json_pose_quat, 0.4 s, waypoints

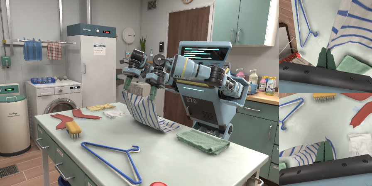R 689 -127 1092, 42 0 -91, 0 -100 0, 1. L 689 103 1069, 42 22 -88, -90 0 -43, 2. Base. Camera 1402 835 1300, -64 -74 -20, -76 65 3
{"right": {"position": [0.689, -0.127, 1.092], "rotation": [0.000, -0.976, -0.002, -0.216], "gripper": 0.001}, "left": {"position": [0.689, 0.103, 1.069], "rotation": [0.231, -0.702, 0.669, -0.077], "gripper": 0.002}, "base": [0.000, 0.000, 0.000]}

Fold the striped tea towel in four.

{"right": {"position": [0.699, -0.128, 1.090], "rotation": [-0.001, -0.975, -0.002, -0.223], "gripper": 0.003}, "left": {"position": [0.699, 0.103, 1.066], "rotation": [0.233, -0.702, 0.668, -0.080], "gripper": 0.000}}
